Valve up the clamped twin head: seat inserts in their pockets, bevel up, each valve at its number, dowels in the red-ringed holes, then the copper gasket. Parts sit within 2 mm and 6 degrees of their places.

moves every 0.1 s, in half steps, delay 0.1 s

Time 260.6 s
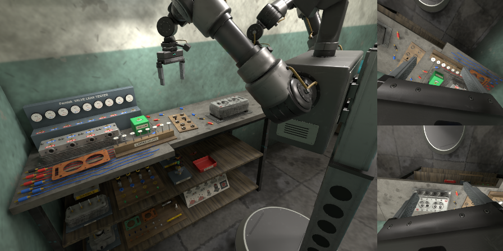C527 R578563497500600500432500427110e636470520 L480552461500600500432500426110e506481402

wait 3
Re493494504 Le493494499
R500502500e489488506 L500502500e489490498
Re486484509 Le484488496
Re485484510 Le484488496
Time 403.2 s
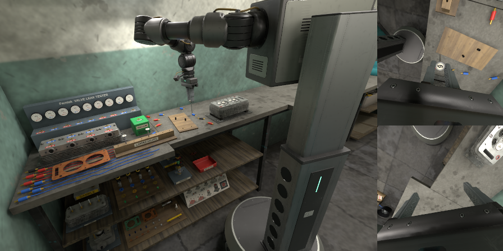C527 R644563558500600500403500524110e697465547 L501592509504600492451509587023e458499477

L597490572496500496500e574488597
L597494569496500496500e576500588
L597490569496500496500e582498582
L597492569494500497500e586500578
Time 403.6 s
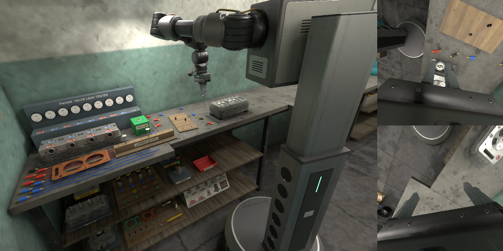C527 R644563558500600500403500524110e697465547 L520590524506599488451513586023e473496498

L595492571496500496500e590502571
L597494569496500496500e592502565
L595498568496500496500
L584506557494500497500
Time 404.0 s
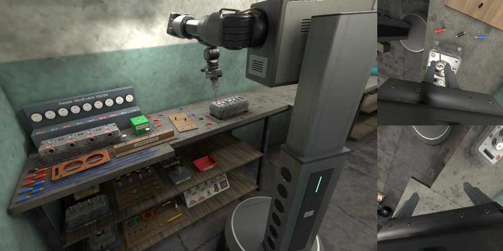C527 R644563558500600500403500524110e697464547 L539589538509598484452518586023e490496513

L565512545
L542514526
L519516509
L504510501
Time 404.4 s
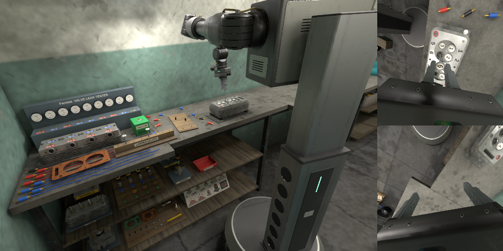C527 R644563558500600500403500524110e697464547 L553591548510598481452521585023e506499521

L499506499
hold
hold
hold
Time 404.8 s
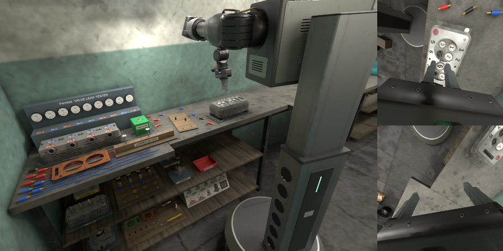C527 R644563558500600500403500524110e697464547 L553592548510598482452521585023e506500521

L500508497
L501520496
L503532491
L505538491
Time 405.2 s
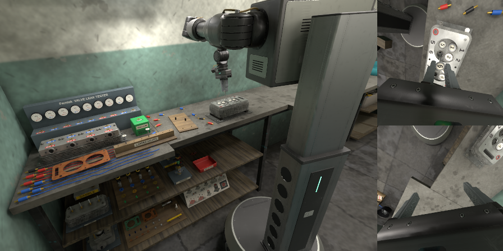C527 R644563558500600500403500524110e697464547 L554594548510598482452521585023e506501521

L504532493501500499500
L501522496
L500512497
L501510496
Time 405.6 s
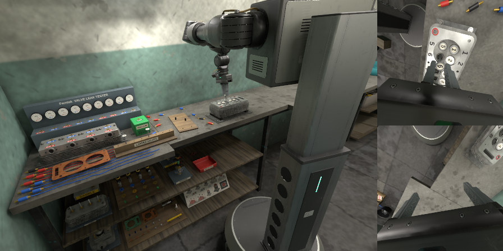C527 R644563558500600500403500524110e697464547 L554600546510598482452521585023e506506521

L501508499
hold
L500500500
hold
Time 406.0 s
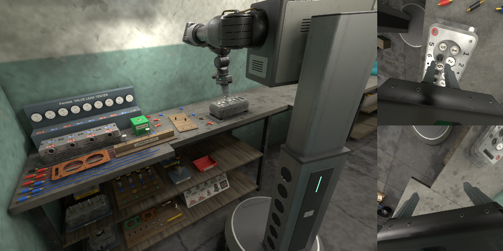C527 R644563558500600500403500524110e697464547 L554602546511598482452521585023e506507521

hold
hold
L500512497
L503526494
L504540493
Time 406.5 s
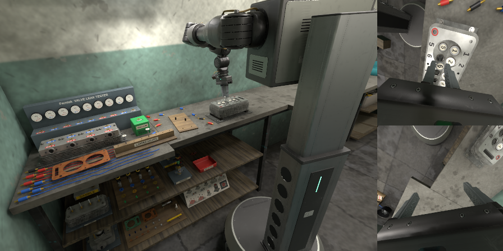C527 R644563558500600500403500524110e697464547 L555603546511598482452521585023e506508521

L504544493
L504538493
L503524494501502501510
L501510496501502501505
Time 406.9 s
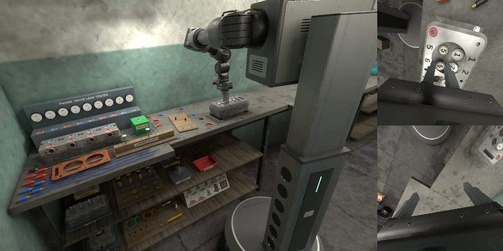C527 R644563558500600500403500524110e697464547 L555611544511598482452521585023e507513521

L501502499500500500500
Le501492501
hold
hold
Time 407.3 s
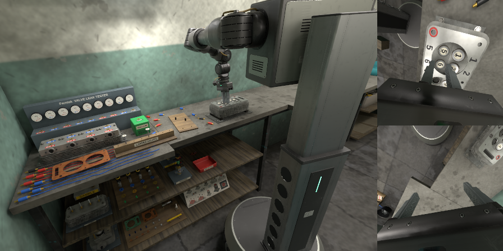C527 R644563558500600500403500524110e697465547 L555612544510598482452521585028e508514522

hold
L499492501
L496486502500500500505
L489480498
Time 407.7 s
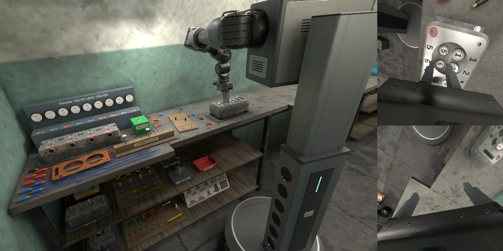C527 R644563558500600500403500524110e697465547 L555611544510598482452521585028e508513522

L476480488
L451480473
L425484457
L408488443503500503500
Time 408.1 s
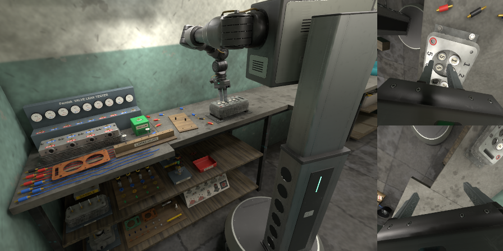C527 R644563558500600500403500524110e697465547 L549607541510598482452520585033e502510520

L399492438506500503500e402482443
L398494437506500503500e405482438
L399496435503500503500e412482433
L399496435503500503500e414486425
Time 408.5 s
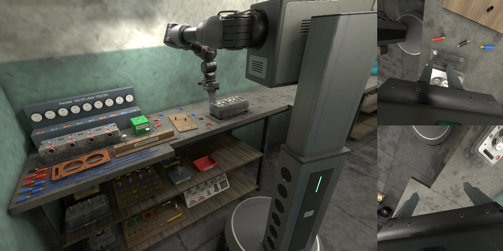C527 R644563558500600500403500524110e697465547 L529606529509599486452517586033e484507508

L400498436503500503500
L399498438503500503500
L399498435503502503500
L399496435503502503500
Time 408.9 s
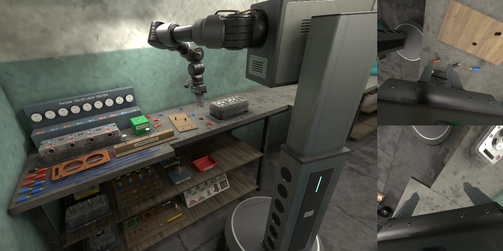C527 R644563558500600500403500524110e697465547 L509605516507599488452514586033e467505492

L400496436503500503500
L399498435503500503500e443490394
L399498435504500501500e453490390
L398496437504500501500e460498385
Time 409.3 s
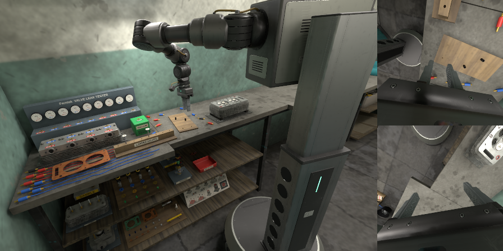C527 R644563558500600500403500524110e697465547 L489605502505599490452511587033e455504471

Re500504500 L399498438503500503500e465514382
L398498437503500503500
L399498435503500503500
L400496436504500504500
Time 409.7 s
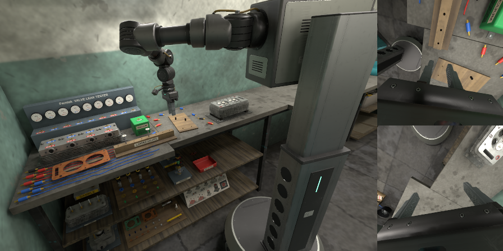C527 R644563558500600500403500524110e697465547 L469604489505600493452508587033e448505448

L399496438
L398496437503500503500
L399498435503500503500
L399498435504500504500
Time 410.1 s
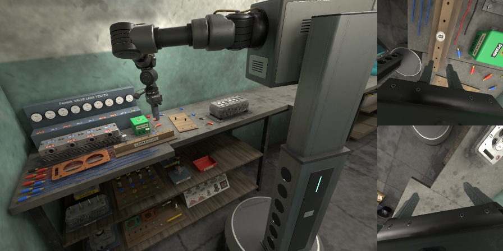C527 R644563558500600500403500524110e697465547 L449603476503600495452505587033e447507428

L399498438504500504500
L398498437504500504500
L400500436504500504500
L406504442504500504500
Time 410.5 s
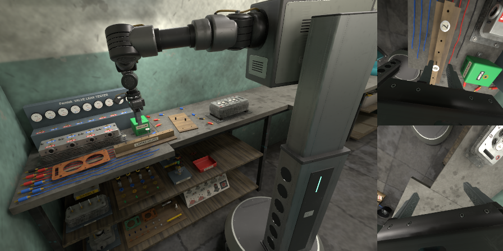C527 R644563558500600500403500524110e697465547 L429603463501600499452502588033e449508415

L418510450
L441514464
L464516480
L486512492
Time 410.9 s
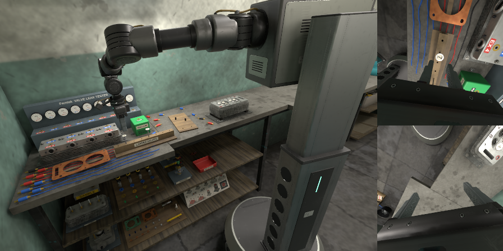C527 R644563558500600500403500524110e697465547 L415605454500600500452500588033e450508412

hold
hold
hold
hold
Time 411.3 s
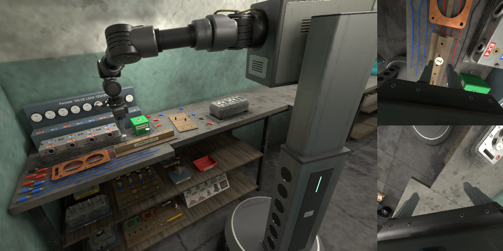C527 R644563558500600500403500524110e697465547 L414606453500600500452500588033e449509413

L501510499
L503522497
L503530497
L503530497500498500500
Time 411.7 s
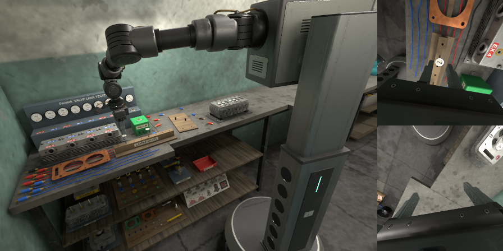C527 R644563558500600500403500524110e697465547 L414609453500600500452500588033e449509413

L501524499
L501516499
L501508501
hold
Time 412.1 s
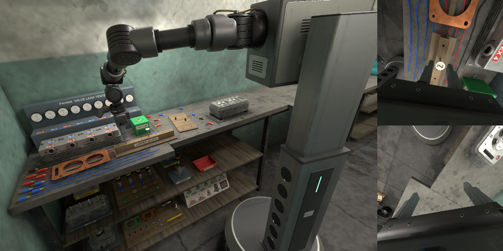C527 R644563558500600500403500524110e697465547 L414614453500600500451500587033e449509415

hold
L500500500500500500468
hold
hold
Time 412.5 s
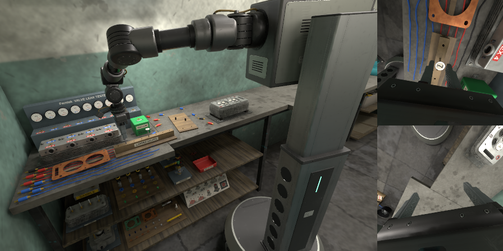C527 R644563558500600500403500524110e697465547 L414614453500600500451500587023e449509416

hold
L500496500
L500486500
L500472500
L501454499
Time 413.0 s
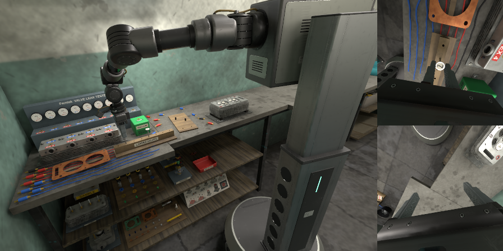C527 R644563558500600500403500524110e697465547 L414613453500600500451500587023e449509415

L501444499
L503450500
L508466500
L533474500
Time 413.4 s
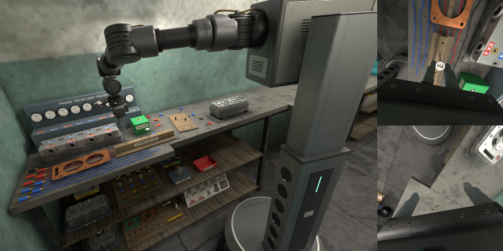C527 R644563558500600500403500524110e697465547 L414603453500600500451500587023e450508411

L557476501499500499500
L571480501499500499500
L569486502497500497500
L555492503
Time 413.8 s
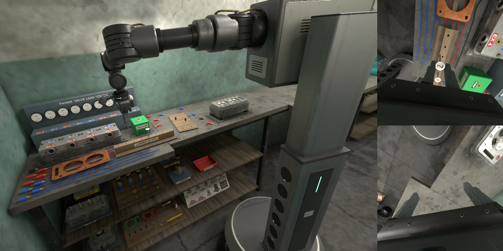C527 R644563558500600500403500524110e697465547 L423599453500600500451500587023e452508405

L541496503
L548496510
L567494519499500499500
L590492533
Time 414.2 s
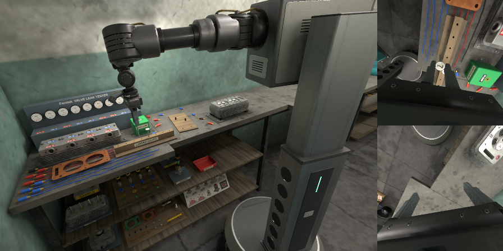C527 R644563558500600500403500524110e697465547 L433597454501600498451502587023e452508402

L603490548497502497500
L606488559
L607490565497500497500
L602492566496500496500
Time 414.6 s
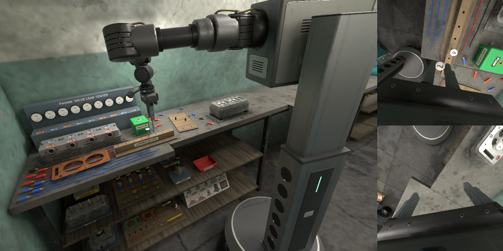C527 R644563558500600500403500524110e697465547 L452595463501600497452503587023e450507409

L600490569496500496500
L597488572496500496500
Re500500500 L598490573496500496500e498490627
L598490576496500496500e507474636
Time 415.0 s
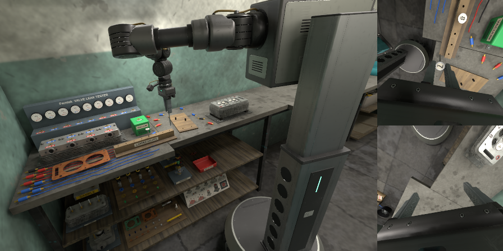C527 R644563558500600500403500524110e697465547 L472594477503600494451506587023e447507429

L596488576e518462641
Re500500500 L593488576496500499500e531466639
L594490575496500496500e542468636
L591492575e555468631
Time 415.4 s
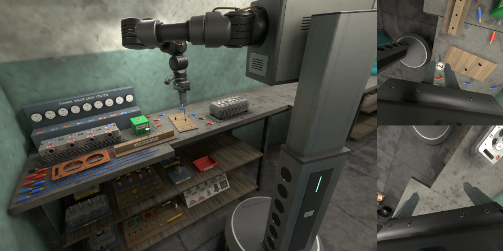C527 R644563558500600500403500524110e697464548 L491591492504600492452509587023e450501457

L591486578497500497500
L591488578497500497500
L593490579497498497500
L591490578497500497500
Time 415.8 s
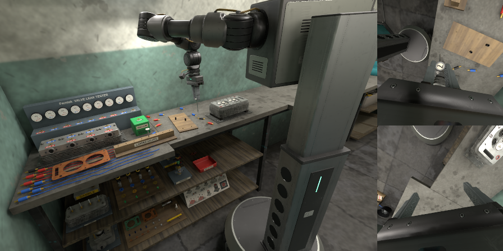C527 R644563558500600500403500524110e697465547 L509590508506599489452513587023e461496482

L591490578497500497500e581492592
L593490576497500497500e586490587
L593490576
L593490576497500497500
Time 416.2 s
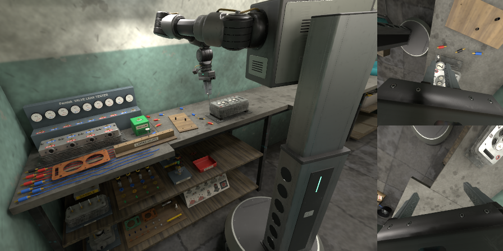C527 R644563558500600500403500524110e697465547 L527588524507599486451516586023e476495501

L591490578
L591490578497500497500
L593492576497500497500
L593500576497500497500
